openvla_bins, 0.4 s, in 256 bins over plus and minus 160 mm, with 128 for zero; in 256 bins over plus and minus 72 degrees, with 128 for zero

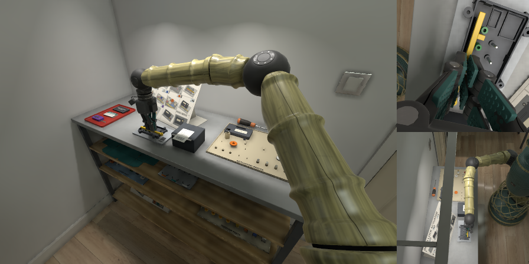R -231 -26 808, 0 83 56, 49 -49 72, 4. Base. Camera 490, 0 -83 -55

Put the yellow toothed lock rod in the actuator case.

130 133 131 128 127 130 0 128 128 128
